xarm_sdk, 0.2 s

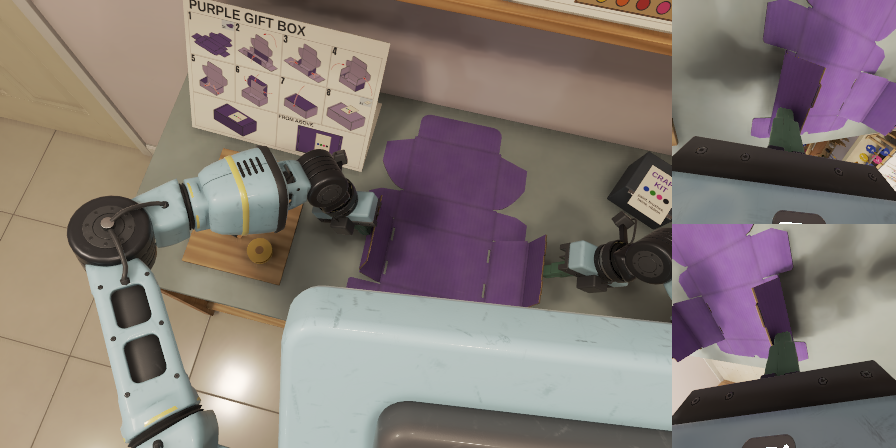R 511 -190 118, -2 40 -92, 3 -92 -40, 0. L 498 170 118, 1 -40 -91, 4 -91 40, 0. Base. Camera 214 151 977, 31 8 -95, 27 -96 0
right.set_servo_cartesian([511.1, -189.5, 118.1, -156.5, 0.4, 2.3])
right.set_gripper_position(0)
left.set_servo_cartesian([498.1, 170.0, 118.2, 156.2, 0.4, 2.4])
left.set_gripper_position(0)
base.move(0.0, 0.0, 0.0)

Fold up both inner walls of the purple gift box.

right.set_servo_cartesian([511.6, -198.7, 110.1, -156.5, 0.4, 2.3])
left.set_servo_cartesian([497.9, 181.5, 112.2, 156.1, 0.4, 2.4])
